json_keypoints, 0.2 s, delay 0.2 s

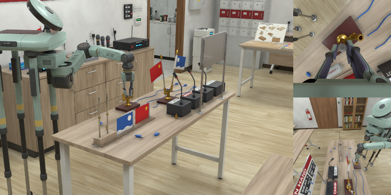R 619 183 892, 0 0 -100, 93 37 0, 25. Base. Camera 959 -2166 1625, -8 95 -31, 100 9 1
{"arm": {"points": [618.6, 182.9, 1011.8, 597.4, 175.1, 891.8, 639.7, 191.8, 891.9]}, "base": [0.0, 0.0, 0.000]}

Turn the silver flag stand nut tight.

{"arm": {"points": [618.5, 182.9, 1011.8, 600.7, 180.5, 891.8, 636.3, 186.5, 891.9]}, "base": [0.0, 0.2, 0.000]}
